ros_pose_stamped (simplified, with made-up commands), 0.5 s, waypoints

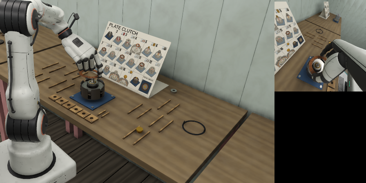R 486 196 151, 29 6 -96, 14 -99 -2, 58, tips 22 14 177, 21 123 178, 9 64 90, -14 61 80, -31 59 73. Base. Camera -298 -811 802, 64 57 -51, 70 -71 7
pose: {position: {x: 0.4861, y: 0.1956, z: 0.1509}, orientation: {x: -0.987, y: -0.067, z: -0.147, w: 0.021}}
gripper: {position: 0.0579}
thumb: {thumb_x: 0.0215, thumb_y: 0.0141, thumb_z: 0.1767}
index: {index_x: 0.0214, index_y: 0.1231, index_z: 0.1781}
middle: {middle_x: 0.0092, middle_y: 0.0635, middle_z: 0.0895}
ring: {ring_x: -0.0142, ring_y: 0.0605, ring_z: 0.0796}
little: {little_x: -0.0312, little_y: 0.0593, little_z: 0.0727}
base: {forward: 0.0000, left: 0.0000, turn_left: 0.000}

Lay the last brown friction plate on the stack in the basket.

pose: {position: {x: 0.4896, y: 0.1814, z: 0.1472}, orientation: {x: -0.987, y: -0.052, z: -0.150, w: 0.009}}
gripper: {position: 0.0425}
thumb: {thumb_x: 0.0218, thumb_y: 0.0268, thumb_z: 0.1758}
index: {index_x: 0.0219, index_y: 0.1112, index_z: 0.1781}
middle: {middle_x: 0.0092, middle_y: 0.0632, middle_z: 0.0900}
ring: {ring_x: -0.0143, ring_y: 0.0602, ring_z: 0.0795}
little: {little_x: -0.0306, little_y: 0.0593, little_z: 0.0727}
base: {forward: 0.0001, left: 0.0002, turn_left: 0.000}
